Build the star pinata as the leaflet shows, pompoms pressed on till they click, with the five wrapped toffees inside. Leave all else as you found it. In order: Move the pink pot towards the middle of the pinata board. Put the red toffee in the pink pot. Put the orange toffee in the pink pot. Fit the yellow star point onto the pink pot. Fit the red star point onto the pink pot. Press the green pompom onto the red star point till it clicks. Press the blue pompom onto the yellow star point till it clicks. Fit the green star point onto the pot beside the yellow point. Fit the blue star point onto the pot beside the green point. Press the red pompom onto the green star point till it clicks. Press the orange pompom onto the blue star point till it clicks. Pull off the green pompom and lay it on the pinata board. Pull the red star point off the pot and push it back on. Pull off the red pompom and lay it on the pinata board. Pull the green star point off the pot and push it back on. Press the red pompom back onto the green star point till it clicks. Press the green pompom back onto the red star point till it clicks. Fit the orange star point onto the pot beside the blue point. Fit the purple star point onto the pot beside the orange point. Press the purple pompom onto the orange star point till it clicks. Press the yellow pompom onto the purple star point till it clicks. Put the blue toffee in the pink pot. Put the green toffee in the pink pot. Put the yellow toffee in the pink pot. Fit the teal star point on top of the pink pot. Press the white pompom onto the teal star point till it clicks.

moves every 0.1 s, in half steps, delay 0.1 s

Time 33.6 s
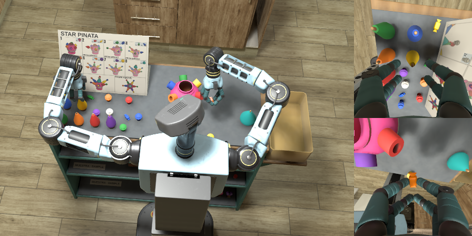C558 R554880506506593463599500515012t518486630i519514631m481508628r481494628e612829476 L405894520500600500498500600048t519532631i519468631m481468631r481532631e397850444

R391468574492542501500
R396478570494538500500i499491497
R404490563496532501500i499491497
R424506549498522501500i499491497
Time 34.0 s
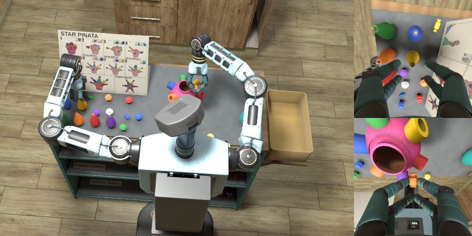C558 R536875518497591458600499492012t518486630i519514631m481508628r481494628e592830484 L405894520500600500498500600048t519532631i519468631m481468631r481532631e397850444

R446522532501514502500i499491497
R470530517i498491497
R488532507i498491497
R498522501i498491496
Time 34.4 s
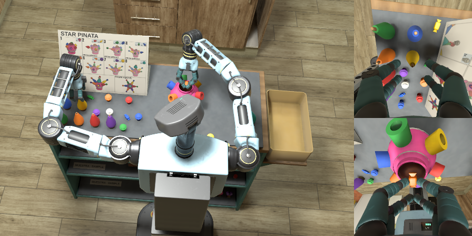C558 R526878524493590458599500484012t518486630i519514631m481508628r481494628e577834486 L405894520500600500498500600048t519532631i519468631m481468631r481532631e397850444

R501512497500500500500i498491496
Ri498491496
Ri498491497
Ri498491497
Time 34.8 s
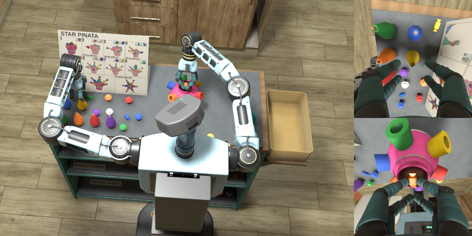C558 R526880524493590458599500484011t518486630i519514630m481508628r481494628e577836486 L405894520500600500498500600048t519532631i519468631m481468631r481532631e397850444

Ri498491497
Ri498491497
Ri498491497
R506498498i498491497
Ri498491497
Ri498491497
